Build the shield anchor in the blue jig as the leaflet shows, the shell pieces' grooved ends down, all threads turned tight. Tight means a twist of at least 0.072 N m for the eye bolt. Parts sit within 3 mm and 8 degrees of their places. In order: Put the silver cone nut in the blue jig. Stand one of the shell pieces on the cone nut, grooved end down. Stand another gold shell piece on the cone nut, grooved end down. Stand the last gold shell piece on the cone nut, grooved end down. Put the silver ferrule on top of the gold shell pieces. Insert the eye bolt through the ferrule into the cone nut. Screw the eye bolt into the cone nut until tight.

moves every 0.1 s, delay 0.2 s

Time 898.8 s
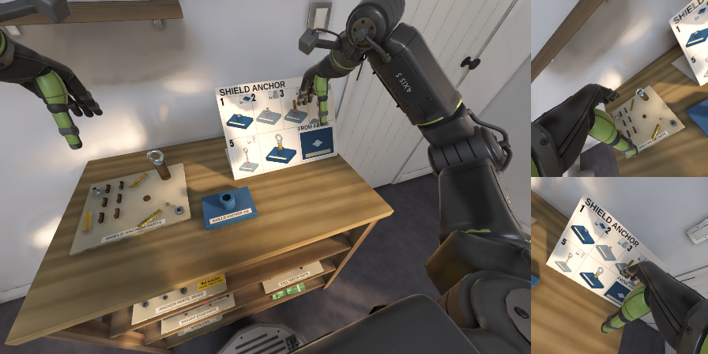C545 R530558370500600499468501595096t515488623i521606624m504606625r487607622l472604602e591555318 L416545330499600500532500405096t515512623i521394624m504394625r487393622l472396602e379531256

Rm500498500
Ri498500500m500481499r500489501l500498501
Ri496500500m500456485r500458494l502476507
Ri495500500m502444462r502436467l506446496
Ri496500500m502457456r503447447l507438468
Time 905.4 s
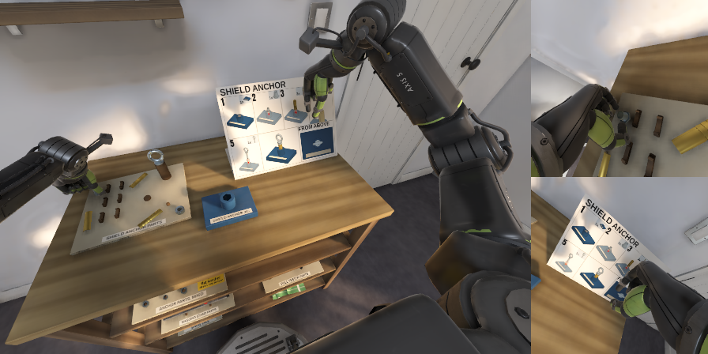C545 R530558369500600499468501595009t515530624i515563625m506544575r490540566l479539560e592555318 L362618352500600500591500459015t517475607i517432608m506457574r490460566l479460559e383562265

hold
Lt501495500i501505500
hold
Lt500495500
Li500505500
Li500505500
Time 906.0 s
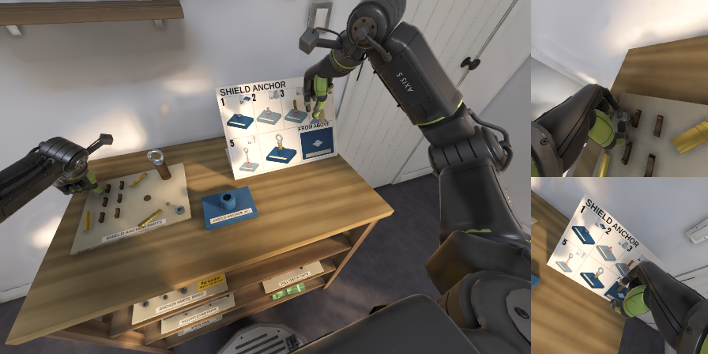C545 R530558369500600499468501595009t515530624i515563625m506544575r490540566l479539560e592555318 L362618352500600500591500459010t518471607i518436608m506457574r490460566l479460559e383562265

Lt500499500i500505500
Lt500497500i500505500
Lt500496500i500505500
Lt500497500i500501500
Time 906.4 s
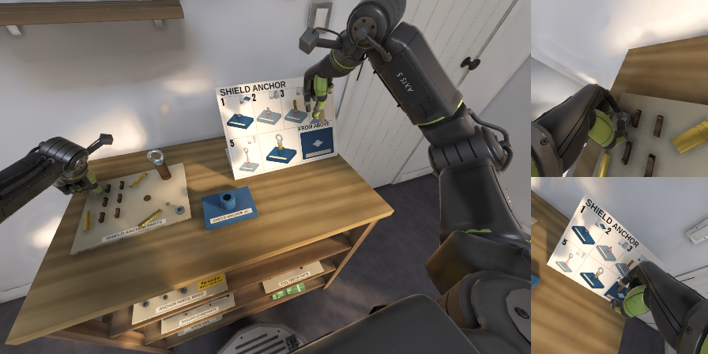C545 R530558369500600499468501595009t515530624i515563625m506544575r490540566l479539560e592555318 L362618352500600500591500459005t517469607i518441608m506457574r490460566l479460559e383562265

Lt501499498i501502498m500500499r500500499
Lt501497497i501504497m500500497r500500497l500500498
Lt501495496i501507496
L500498499i501506497m500500497r500500497l500500497
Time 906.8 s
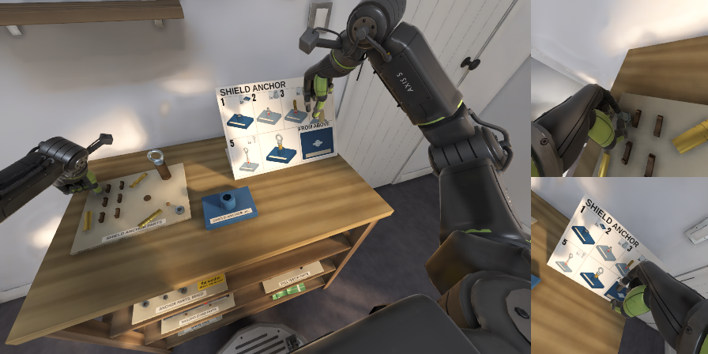C545 R530558369500600499468501595009t515530624i515563625m506544575r490540566l479539560e592555318 L362618352500600500591500459003t517467607i518442609m506457574r490460566l479460559e383562265

L501492499t500494498i501507497m500500497r500500497
L502486499m500500497r500500497l501499498
L512479497500502500500m500500497r500500497l501499498
L524476495500505500500
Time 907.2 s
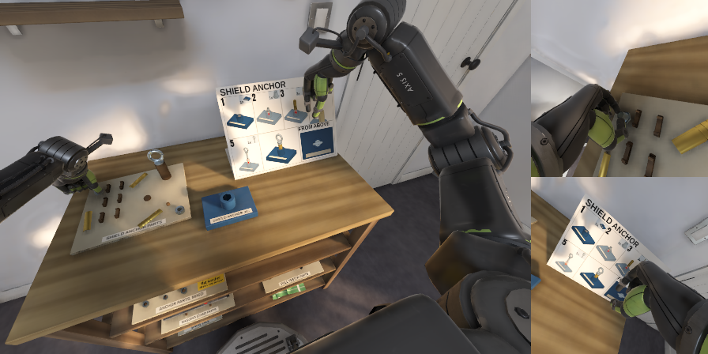C545 R530558369500600499468501595009t515530624i515563625m506544575r490540566l479539560e592555318 L362616352500600500591500459003t518467607i518442608m506456570r490460562l479460556e383561265

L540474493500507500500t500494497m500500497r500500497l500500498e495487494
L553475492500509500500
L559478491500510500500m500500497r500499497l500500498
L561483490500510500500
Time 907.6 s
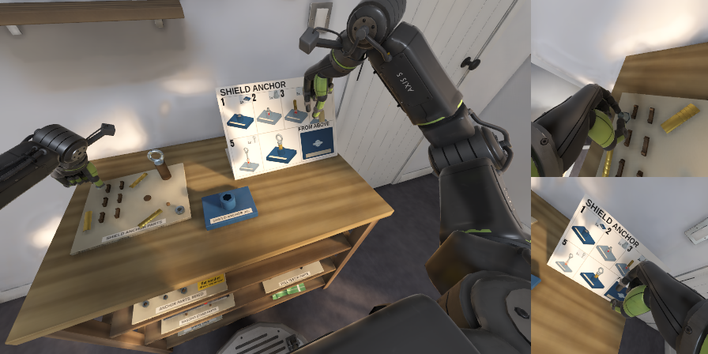C545 R530558369500600499468501595009t515530624i515563625m506544575r490540566l479539560e592555318 L372608351500600500588500453002t518467607i518442608m506456567r490460560l479459554e381557263

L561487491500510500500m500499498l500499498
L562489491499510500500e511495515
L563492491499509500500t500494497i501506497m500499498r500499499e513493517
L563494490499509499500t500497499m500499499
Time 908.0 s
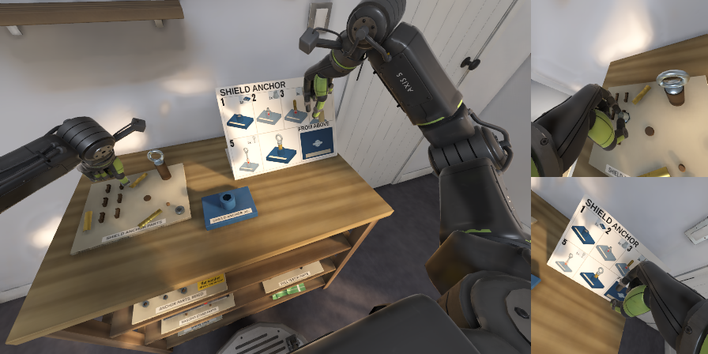C545 R530558370500600499468501595009t515530624i515563625m506544575r490540566l479539560e592555318 L398600347500600501580501440000t518465606i519444607m506456564r490459557l479459552e381555264

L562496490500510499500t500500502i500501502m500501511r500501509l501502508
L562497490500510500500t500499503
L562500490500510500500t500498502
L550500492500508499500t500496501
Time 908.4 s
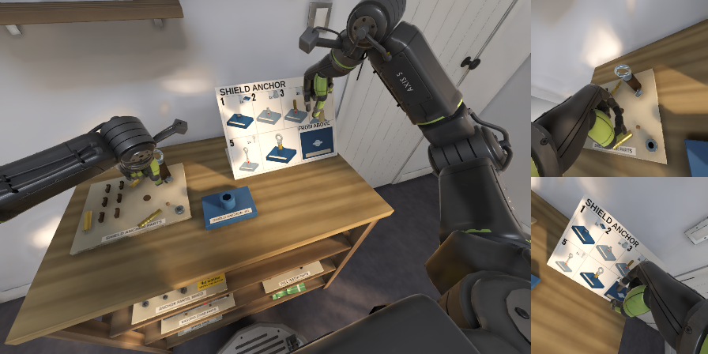C545 R530558370500600499468501595009t515530624i515563625m506544575r490540566l479539560e591555318 L426597343500600500571500429000t518461604i519449606m506456564r490459558l479459552e388554272

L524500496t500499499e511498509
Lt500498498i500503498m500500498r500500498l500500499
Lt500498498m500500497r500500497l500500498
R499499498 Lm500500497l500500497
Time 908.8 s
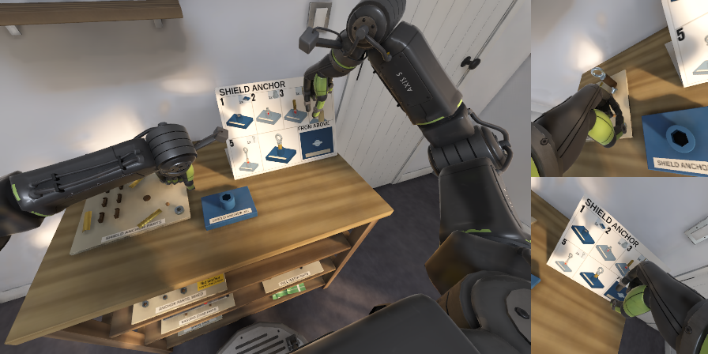C545 R530558369500600499468501595009t515530624i515563625m506544575r490540566l479539560e591555318 L446598340500600500563500422000t518460607i519448608m506457574r490460566l479461559e396554280

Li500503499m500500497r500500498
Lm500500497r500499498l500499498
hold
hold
